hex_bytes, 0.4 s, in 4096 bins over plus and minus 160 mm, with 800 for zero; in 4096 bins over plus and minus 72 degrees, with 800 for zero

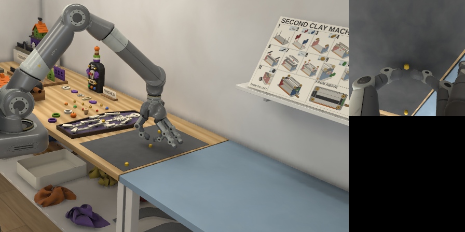R -44 752 1783, 0 100 0, 90 0 -43, 16, tips 0 -21 158, 30 125 157, 0 19 160, -30 124 157. Base. Camera 786, 3 34 94, 100 -7 0

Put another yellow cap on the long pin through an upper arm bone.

7FE7FF8E6800800800E4E800800800800800800800800800800800800800800800
